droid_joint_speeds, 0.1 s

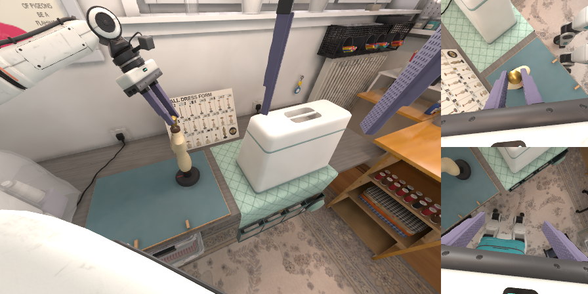R joints 140 15 -101 84 -42 99 -112, 370 -36 516, 0 0 -100, 0 -100 0, 128. L joints 101 67 -85 88 114 -91 -54, 483 326 355, 8 -41 -91, -98 -20 0, 29. Torso joints 390. Base. Camera 147 29 632, 67 25 -70, 35 -94 0

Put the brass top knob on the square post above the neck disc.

[0.00, 0.00, 0.00, 0.00, 0.00, 0.00, 0.00, 0.00, -0.03, 0.00, -0.01, 0.02, -0.01, 0.04, 0.00, 0.82, 0.000, 0.000, 0.000, 0.00]
